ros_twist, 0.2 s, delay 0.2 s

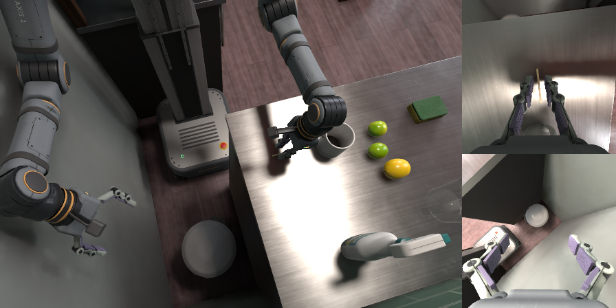R 557 -223 1058, 29 32 -90, 73 -69 -2, 106. L 449 227 944, -2 -26 -97, -100 9 0, 22. Camera 664 8 1723, -30 9 -95, 27 96 0

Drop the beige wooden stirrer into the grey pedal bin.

right_twist: {linear: {x: 0.000, y: 0.000, z: 0.000}, angular: {x: 0.00, y: 0.00, z: 0.00}}
right_gripper: {position: 0.106}
left_twist: {linear: {x: 0.000, y: 0.001, z: -0.022}, angular: {x: 0.00, y: 0.00, z: 0.00}}
left_gripper: {position: 0.022}
